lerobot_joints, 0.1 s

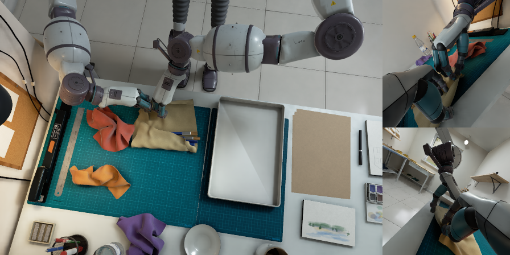R joints 33 37 -28 91 100 -73 -77, 565 -144 48, -5 41 -91, 0 91 41, 0, tips 22 51 151, 30 70 154, 6 69 153. L joints 78 28 -107 113 14 -70 91, 537 -68 27, 4 -2 -100, -96 28 -4, 42, tips 21 -27 153, 30 -90 154, 5 -90 154. Torso joints 529. Base. Camera 924 78 1038, -29 -3 -96, -14 99 1
{"right_j1.pos": 32.7, "right_j2.pos": 37.0, "right_j3.pos": -27.6, "right_j4.pos": 91.2, "right_j5.pos": 99.7, "right_j6.pos": -73.3, "right_j7.pos": -76.7, "right_grip.pos": 0, "right_thumb_x.pos": 22.1, "right_thumb_y.pos": 51.2, "right_thumb_z.pos": 151.4, "right_index_x.pos": 29.6, "right_index_y.pos": 70.0, "right_index_z.pos": 153.9, "right_middle_x.pos": 6.1, "right_middle_y.pos": 69.2, "right_middle_z.pos": 153.3, "left_j1.pos": 78.4, "left_j2.pos": 28.4, "left_j3.pos": -106.8, "left_j4.pos": 113.4, "left_j5.pos": 13.6, "left_j6.pos": -70.0, "left_j7.pos": 90.6, "left_grip.pos": 36, "left_thumb_x.pos": 21.5, "left_thumb_y.pos": -27.1, "left_thumb_z.pos": 152.7, "left_index_x.pos": 29.6, "left_index_y.pos": -90.0, "left_index_z.pos": 154.4, "left_middle_x.pos": 5.4, "left_middle_y.pos": -89.6, "left_middle_z.pos": 154.1, "t1.pos": 528.6, "forward.pos": 0.0, "left.pos": 0.0, "turn_left.pos": 0.0}

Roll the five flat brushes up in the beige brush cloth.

{"right_j1.pos": 32.7, "right_j2.pos": 37.0, "right_j3.pos": -27.6, "right_j4.pos": 91.2, "right_j5.pos": 99.7, "right_j6.pos": -73.3, "right_j7.pos": -76.7, "right_grip.pos": 0, "right_thumb_x.pos": 22.5, "right_thumb_y.pos": 57.1, "right_thumb_z.pos": 149.3, "right_index_x.pos": 29.0, "right_index_y.pos": 64.0, "right_index_z.pos": 151.9, "right_middle_x.pos": 6.2, "right_middle_y.pos": 68.4, "right_middle_z.pos": 152.4, "left_j1.pos": 79.0, "left_j2.pos": 28.5, "left_j3.pos": -107.7, "left_j4.pos": 113.8, "left_j5.pos": 13.6, "left_j6.pos": -69.2, "left_j7.pos": 90.6, "left_grip.pos": 29, "left_thumb_x.pos": 21.1, "left_thumb_y.pos": -30.4, "left_thumb_z.pos": 152.8, "left_index_x.pos": 29.6, "left_index_y.pos": -86.5, "left_index_z.pos": 154.4, "left_middle_x.pos": 5.4, "left_middle_y.pos": -86.1, "left_middle_z.pos": 154.2, "t1.pos": 528.6, "forward.pos": 0.1, "left.pos": 0.2, "turn_left.pos": 0.0}
